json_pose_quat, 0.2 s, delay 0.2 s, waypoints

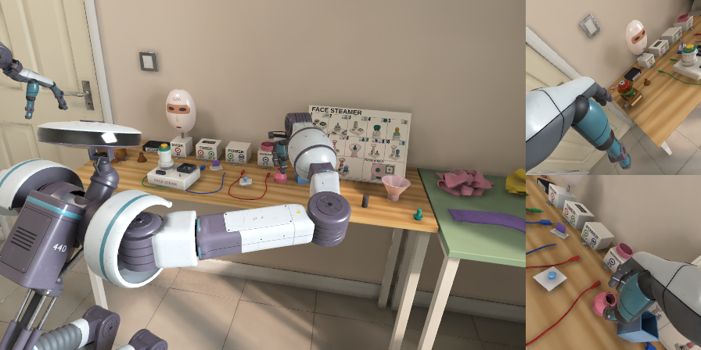R 865 -246 69, 3 2 -100, 76 65 3, 46, tips 22 25 154, 34 91 155, 9 91 155. L 447 556 275, 0 0 -100, -100 0 0, 119, tips 21 14 152, 30 -130 154, 6 -130 154. Base. Camera -417 -834 722, 79 41 -44, 47 -88 3
{"right": {"position": [0.865, -0.246, 0.069], "rotation": [0.008, 0.419, 0.908, 0.016], "gripper": 0.046, "thumb": [0.022, 0.025, 0.154], "index": [0.034, 0.091, 0.155], "middle": [0.009, 0.091, 0.155]}, "left": {"position": [0.447, 0.556, 0.275], "rotation": [0.000, 0.707, -0.707, 0.000], "gripper": 0.119, "thumb": [0.021, 0.014, 0.152], "index": [0.030, -0.130, 0.154], "middle": [0.006, -0.130, 0.154]}, "base": [0.000, 0.000, 0.000]}

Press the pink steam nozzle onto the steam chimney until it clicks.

{"right": {"position": [0.865, -0.246, 0.055], "rotation": [0.007, 0.416, 0.909, 0.021], "gripper": 0.047, "thumb": [0.021, 0.025, 0.154], "middle": [0.009, 0.091, 0.154]}}
